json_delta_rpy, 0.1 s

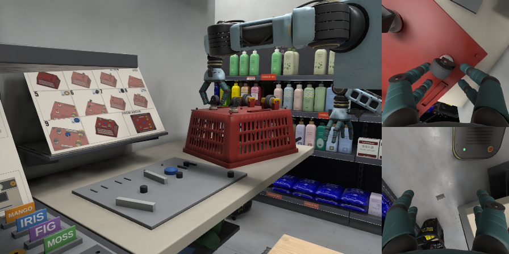R 334 -302 46, 0 0 -100, 0 100 0, 112, tips 19 -66 131, 19 66 131, -19 66 131, -19 -66 131. L 580 196 213, 0 0 -100, 75 66 0, 52, tips 18 34 131, 19 -34 131, -19 -34 131, -19 34 131. Base. Camera -363 887 303, 84 -51 -17, -52 -85 0

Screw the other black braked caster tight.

{"left": {"position": {"x": 2.2, "y": 3.2, "z": -0.5}, "rotation": {"roll": -0.3, "pitch": 0.2, "yaw": 10.2}, "grip": 0.35, "thumb": {"thumb_x": 0.0, "thumb_y": -12.4, "thumb_z": 0.1}, "index": {"index_x": 0.0, "index_y": 12.7, "index_z": 0.1}, "middle": {"middle_x": 0.0, "middle_y": 12.3, "middle_z": 0.0}, "ring": {"ring_x": 0.0, "ring_y": -12.1, "ring_z": 0.1}}}
